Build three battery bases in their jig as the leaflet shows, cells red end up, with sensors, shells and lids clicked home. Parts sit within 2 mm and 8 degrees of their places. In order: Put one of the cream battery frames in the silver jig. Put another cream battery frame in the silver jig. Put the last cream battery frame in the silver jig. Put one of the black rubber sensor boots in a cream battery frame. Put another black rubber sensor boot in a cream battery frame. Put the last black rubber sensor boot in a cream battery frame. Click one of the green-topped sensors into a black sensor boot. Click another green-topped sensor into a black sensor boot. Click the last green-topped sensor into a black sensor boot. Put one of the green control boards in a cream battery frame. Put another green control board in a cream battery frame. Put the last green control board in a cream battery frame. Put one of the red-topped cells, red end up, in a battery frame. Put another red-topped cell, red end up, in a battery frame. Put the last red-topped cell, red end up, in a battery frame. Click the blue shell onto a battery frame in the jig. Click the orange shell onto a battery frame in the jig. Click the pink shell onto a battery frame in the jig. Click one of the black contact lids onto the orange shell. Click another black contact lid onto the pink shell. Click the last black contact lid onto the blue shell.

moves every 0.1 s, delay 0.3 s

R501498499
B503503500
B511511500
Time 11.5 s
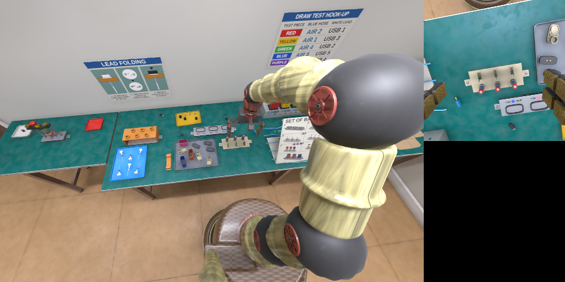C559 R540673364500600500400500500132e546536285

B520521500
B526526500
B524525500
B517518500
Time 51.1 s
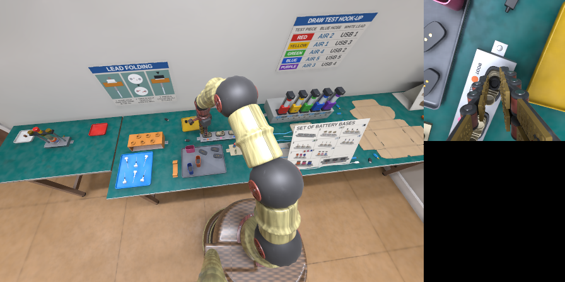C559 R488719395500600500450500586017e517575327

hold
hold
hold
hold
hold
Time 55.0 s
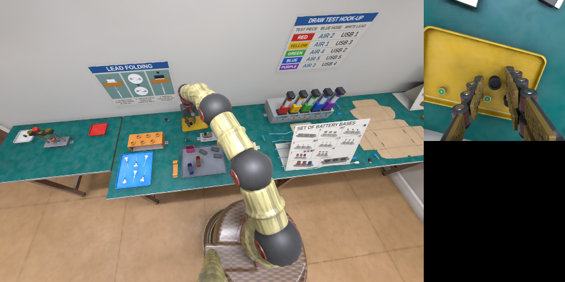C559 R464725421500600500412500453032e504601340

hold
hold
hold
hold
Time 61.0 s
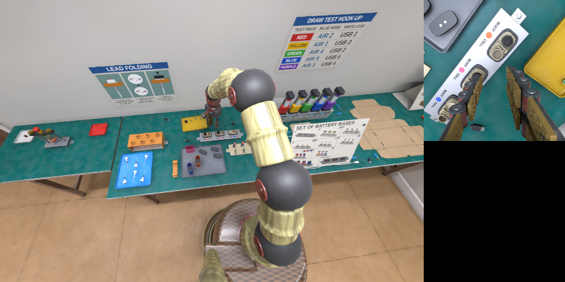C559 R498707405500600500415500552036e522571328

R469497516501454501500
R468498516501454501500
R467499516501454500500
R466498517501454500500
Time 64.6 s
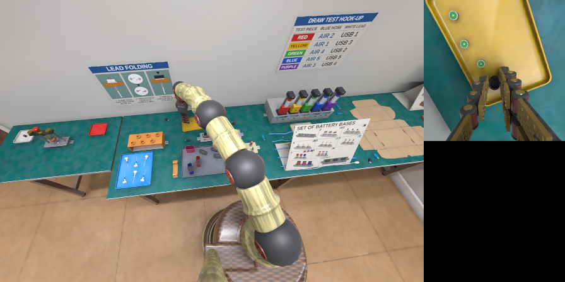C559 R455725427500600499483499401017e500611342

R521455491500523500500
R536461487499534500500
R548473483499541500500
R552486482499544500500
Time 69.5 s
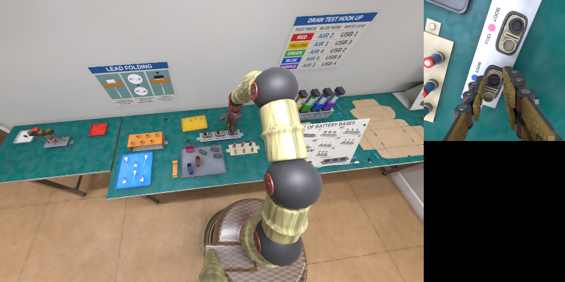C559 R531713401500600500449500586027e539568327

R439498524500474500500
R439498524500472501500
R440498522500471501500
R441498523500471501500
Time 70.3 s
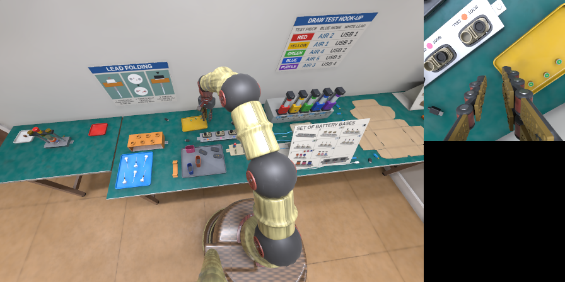C559 R483707420501600499404501530024e516583336

R469517512501488501500
R482521507501492501500
R493520502501495501500
R500515499
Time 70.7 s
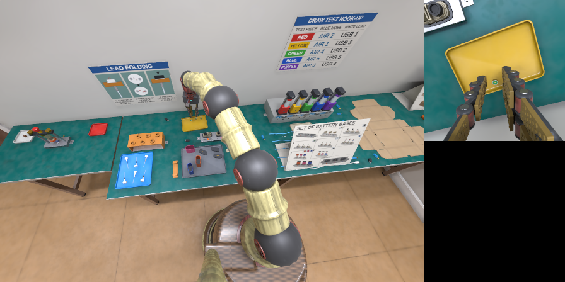C559 R465711428501600499400501504024e506598340

R502507498
R502501498500501501500
R501498499
hold
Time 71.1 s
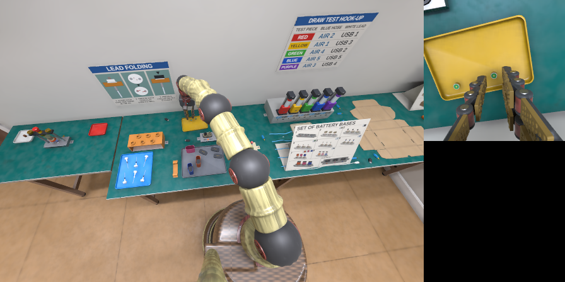C559 R463718428501600500400501499024e504603342

hold
R501500499
R502504499
R502514499
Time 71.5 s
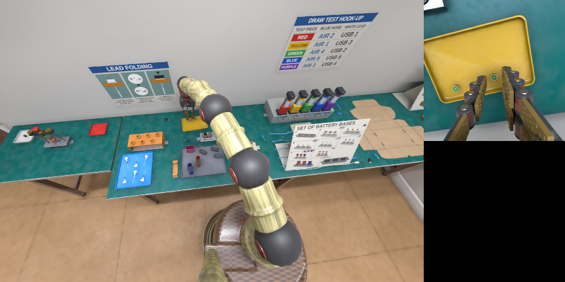C559 R462718428500600500400500500024e505604342

R502521499
R501518499
R501508499
hold
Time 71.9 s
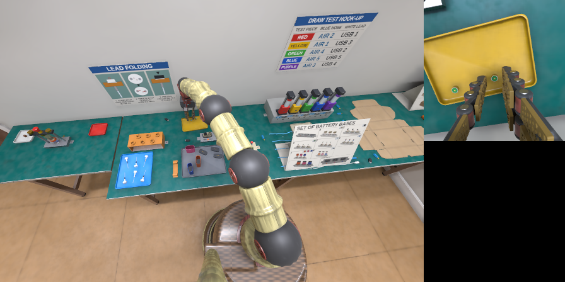C559 R463722429500600500400500500024e504608343

hold
hold
R501498499500500500477
hold
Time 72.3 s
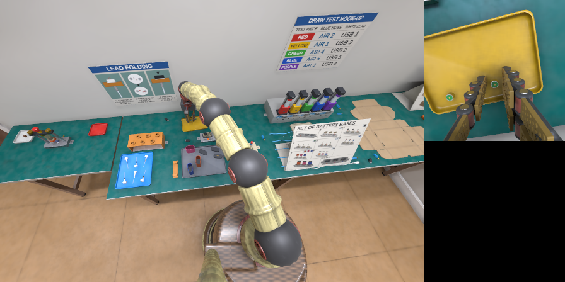C559 R463726429500600500400500500024e504609343

hold
hold
hold
hold
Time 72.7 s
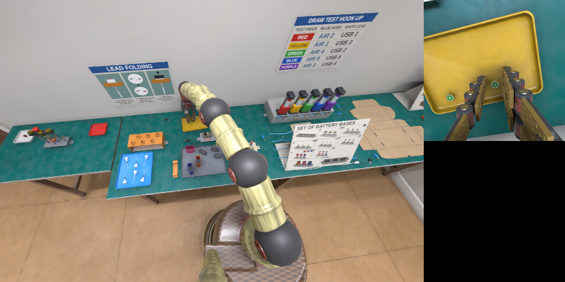C559 R463726429500600499400500500024e504609343

hold
hold
hold
hold
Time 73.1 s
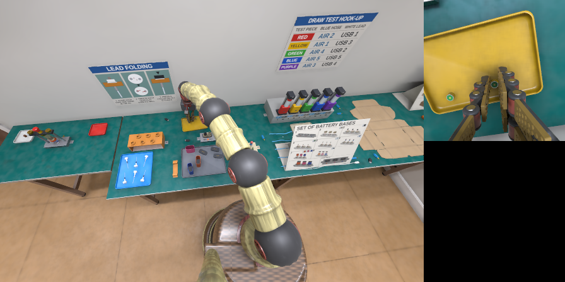C559 R463726429500600500400500500011e504609344

hold
hold
R501487498
R502475497501502500500
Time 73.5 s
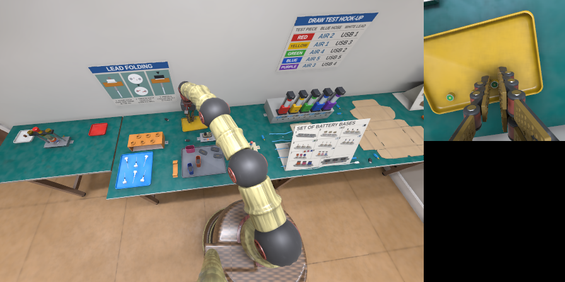C559 R463726429500600500400500500010e504609344

R506460492501510500500
R513457482500520500500
R522462471499529500500
R529473462499535500500
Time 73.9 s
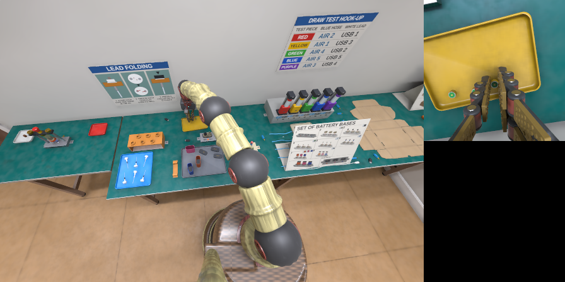C559 R463720428500600501400500502010e505601341

R534484456498539500500
R535491454498540500500
R534498455499536500500
R531502459499531500500
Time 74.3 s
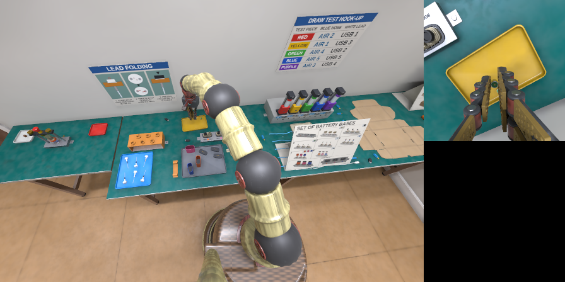C559 R474707414500600501413499550010e511581332

R524509468499523500500
R517515478499516499500
R509518488499508499500
R503514496
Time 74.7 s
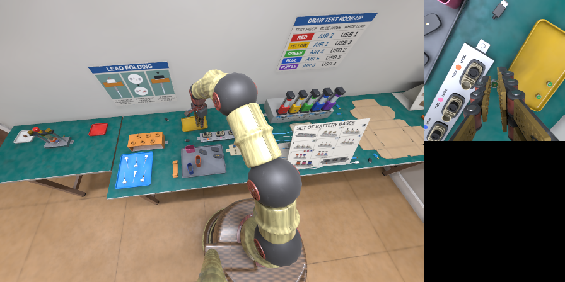C559 R485707400499600501441499581010e518570324

R501507498
hold
hold
hold
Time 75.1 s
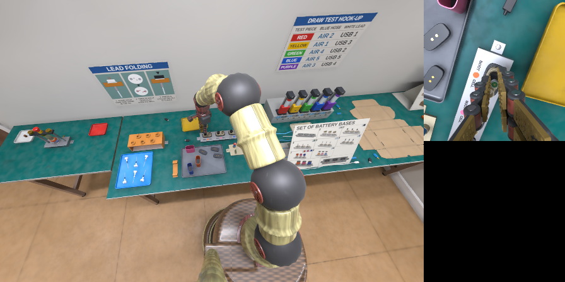C559 R488714396500600500450500586010e517572325

R502500499
R502502500
R502503500
R501503499
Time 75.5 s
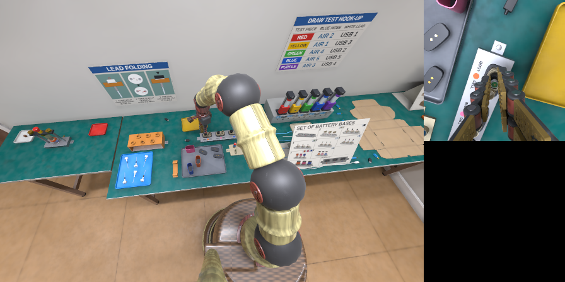C559 R488714395500600500449500586010e517572325

R501503498
R501503498
R501502499
R501502499
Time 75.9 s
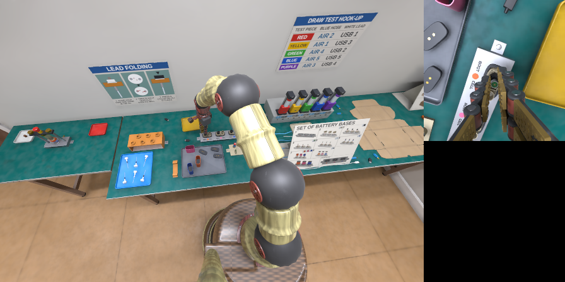C559 R488716395500600500449500586010e517573326

hold
hold
R501499499500501500510
R501499499500501500508
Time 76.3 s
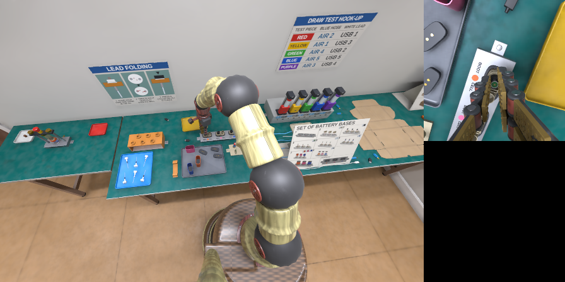C559 R488717396500600500449500586010e517574326

R501499499500500500500
hold
hold
hold
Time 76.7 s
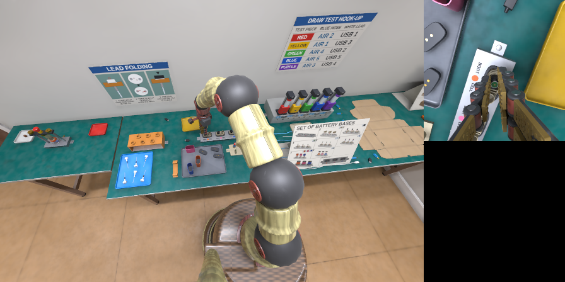C559 R488717396500600500450500587010e517574327

R501497499
R501493499
R501490499
R501491499
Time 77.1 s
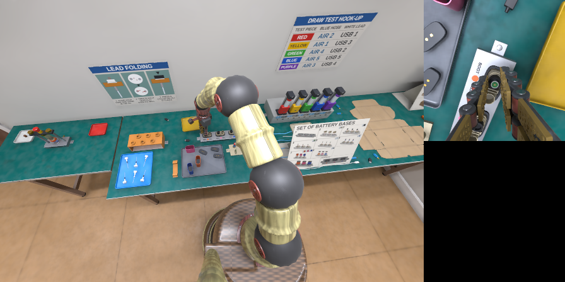C559 R488718395500600500450500586018e517574326

hold
hold
R501499499500500500482
hold
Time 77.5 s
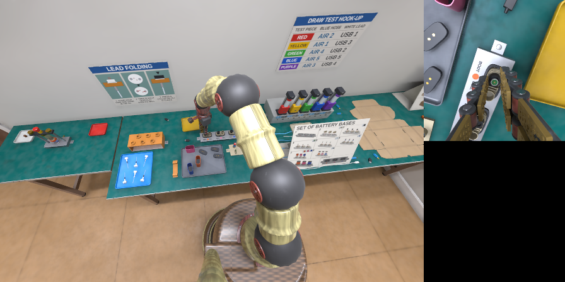C559 R488715396500600500450500586018e517572326

R501498499
hold
hold
hold
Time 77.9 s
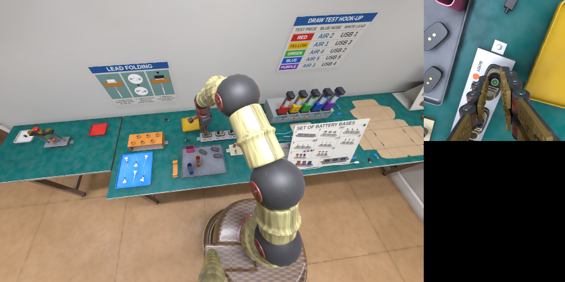C559 R488715395500600500450500586017e517572326

hold
hold
hold
R501501499
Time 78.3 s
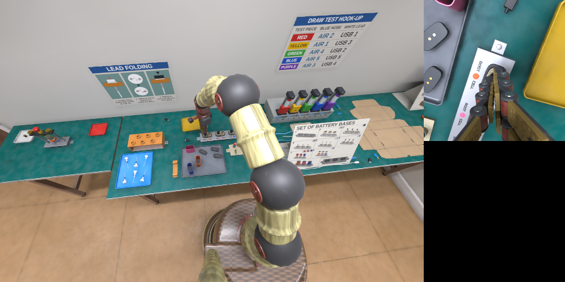C559 R488715395500600500450500586000e517572326

R501503499
R501505499
R501504499
hold
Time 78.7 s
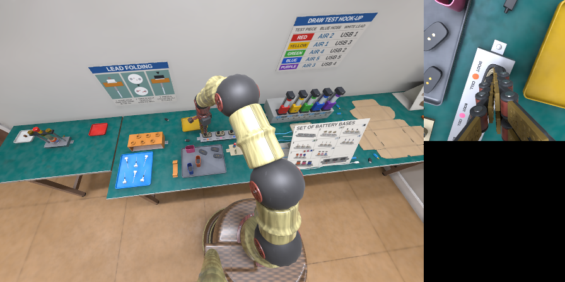C559 R488716396500600500450500586000e517573326

hold
hold
R501503499
R501505499
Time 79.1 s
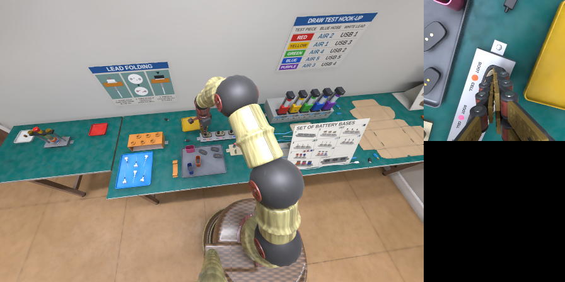C559 R488717396500600500450500586000e517574327

R501507498
R501509498
hold
hold
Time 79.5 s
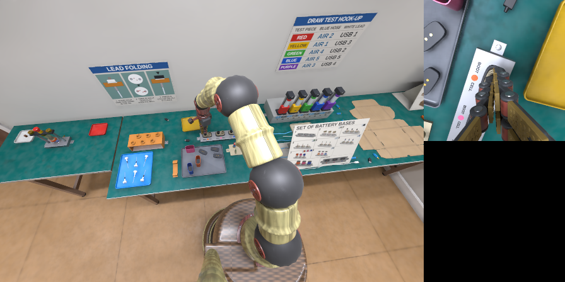C559 R488718397500600500450500586000e517574328

R501497498
R501485500500498500518
R499472511500487501500
R496464524500474501500
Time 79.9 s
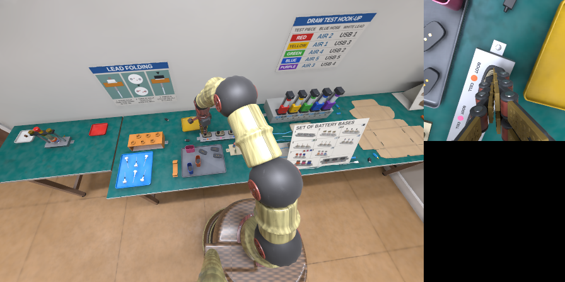C559 R488718397500600500450500586000e516574328

R494473536500463500500
R493488543500458499500
R492498546500455500500
R492500545500454500500
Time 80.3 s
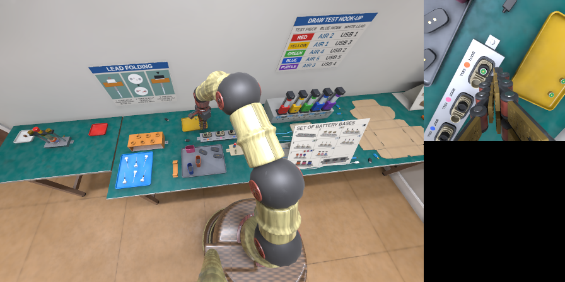C559 R486707405500600500425500566000e517573328

R492502543501455500500
R493507541501459500500
R495515531501467501500
R497522520501476501500
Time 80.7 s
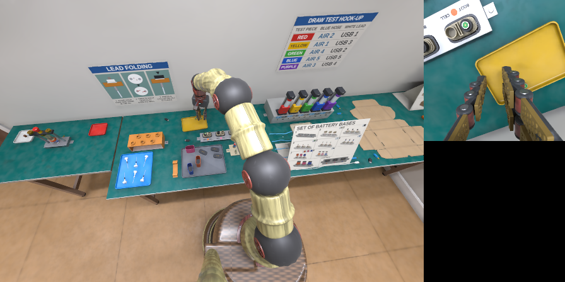C559 R483707423500600499400501508024e516586337

R500521508502487501500
R501515501
R501506498
hold
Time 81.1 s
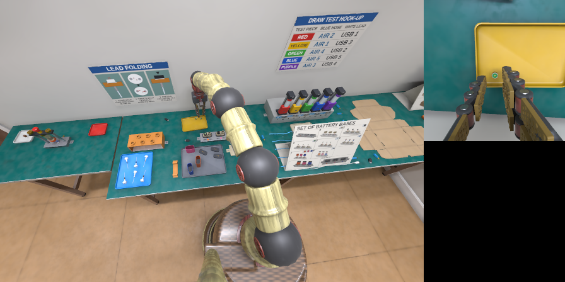C559 R481716433500600499404500472024e514600344

hold
R501499499500500500500
hold
hold
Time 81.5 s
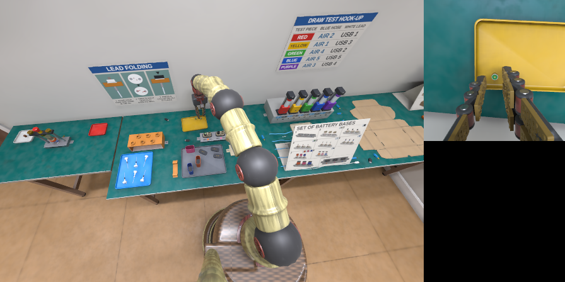C559 R481718433500600500404500472024e514601344

R501500499
R501504498
R501514498
R501521499
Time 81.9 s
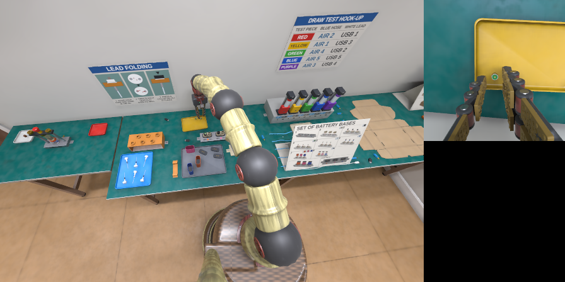C559 R481718433500600500404500472024e514601345

R501519499
R501508499
R501500498
hold
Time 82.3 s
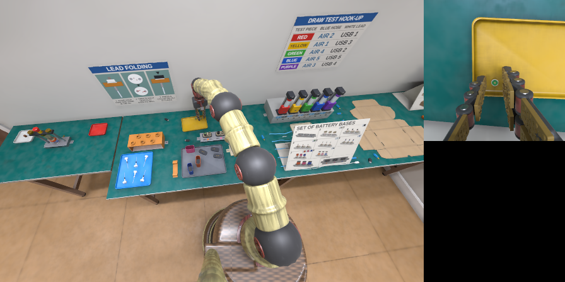C559 R481726433500600500404500472024e513606346

hold
R501499499500500500476
hold
hold
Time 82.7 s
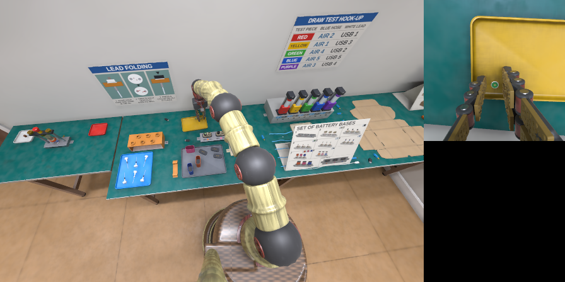C559 R481726433500600500404500472024e513606346

hold
hold
hold
hold
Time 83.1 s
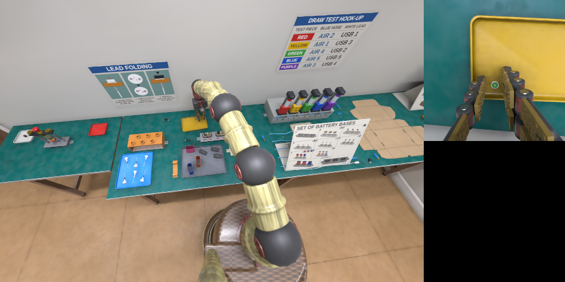C559 R481726433500600500404500472023e513606346

hold
hold
hold
hold
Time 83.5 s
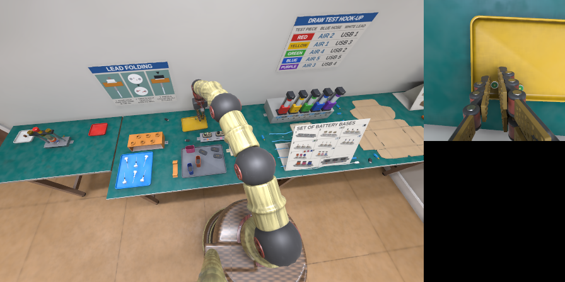C559 R481726433500600500404500472011e513606346

hold
R501488498
R502477498500502500500
R505463494500510500500
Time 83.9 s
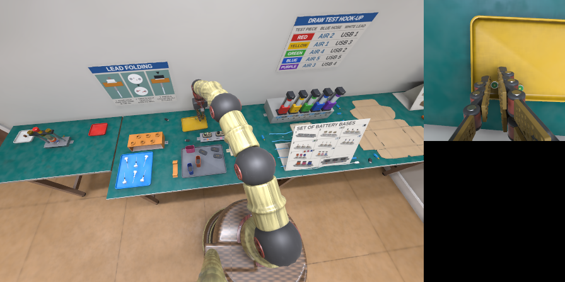C559 R481726433500600500404500472010e513606346

R511459487500519500500
R519462477500529500500
R527471467499536500500
R531481462499540500500
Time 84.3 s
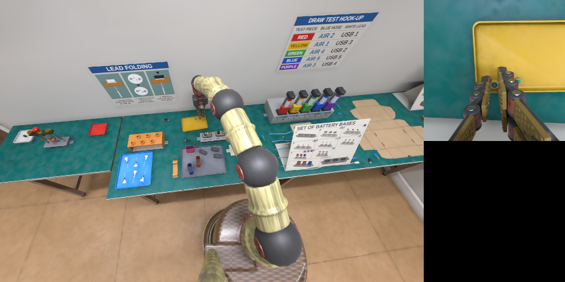C559 R483715431500600501401500485010e515595342

R532489461499541500500
R533495461499541500500
R533498461499540500500
R532500462499536500500
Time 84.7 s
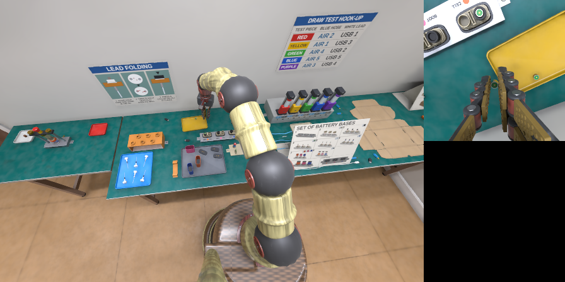C559 R494706418500600501408499539010e522578334

R529503465499530500500
R521509473499522500500
R514515483499515500500
R507517492
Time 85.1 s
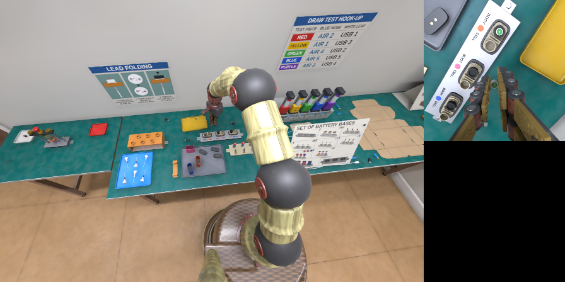C559 R506707403500600501439499579010e528568326

R503513498
R501506499500500500500
hold
hold
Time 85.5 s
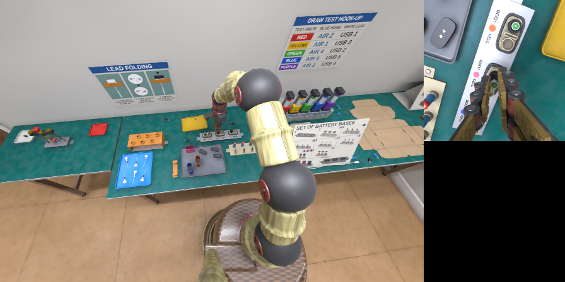C559 R510714399500600500450500586010e529570326

hold
hold
R501500499
R501501499
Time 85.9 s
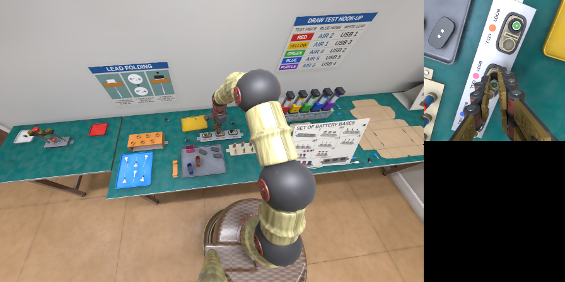C559 R510714398500600500450500586010e529570327

R501503498
R501504499
R500504499
R500503499
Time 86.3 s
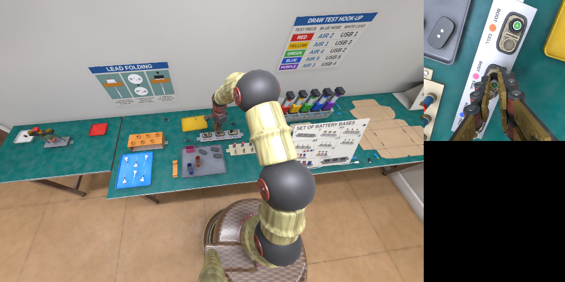C559 R510716398500600500450500586010e529570327

R501502499
R501501499
R501500499
hold
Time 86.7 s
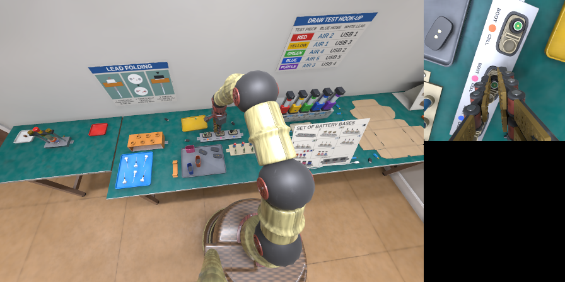C559 R510717398500600500450500586010e529572328

hold
R501499499500500500510
R501499499500500500507
hold
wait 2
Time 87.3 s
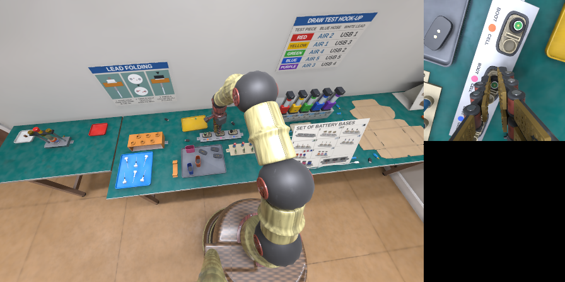C559 R510718398500600500450500586010e528572328

hold
R501496498
R501491498
R501490499500500500482
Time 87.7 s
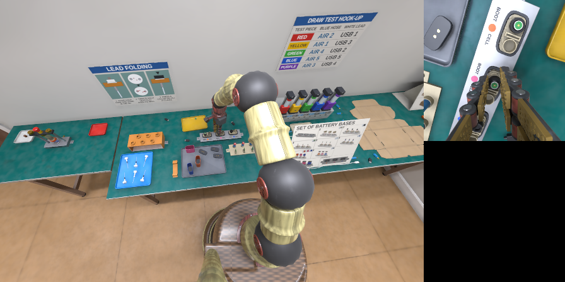C559 R510718398500600500450500586018e529572328

hold
hold
hold
hold
